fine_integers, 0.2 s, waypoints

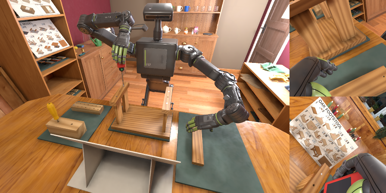R 373 -124 1142, 11 -14 -98, 98 19 8, 35, tips 2 20 123, 22 67 124, 5 72 125, -13 76 121, -28 76 109. L 473 320 842, -28 1 -96, 3 100 1, 96, tips 15 12 123, 21 -106 124, 4 -106 126, -12 -106 121, -27 -101 104. Base. Camera 1055 164 1397, -81 -20 -56, -24 97 0
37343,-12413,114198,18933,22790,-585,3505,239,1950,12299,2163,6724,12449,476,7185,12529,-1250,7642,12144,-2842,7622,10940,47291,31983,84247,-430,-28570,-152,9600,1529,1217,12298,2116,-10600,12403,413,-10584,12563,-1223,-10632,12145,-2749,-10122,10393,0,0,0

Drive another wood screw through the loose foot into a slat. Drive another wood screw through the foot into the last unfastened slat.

37320,-12474,113729,18946,22823,-663,2044,722,5064,11398,2088,5405,12050,468,6111,12156,-1267,7347,12137,-2803,7593,10940,47318,31968,84240,-432,-28564,-173,9572,1520,1241,12333,2121,-10623,12448,406,-10605,12560,-1220,-10652,12139,-2820,-10403,10220,-4,1,0
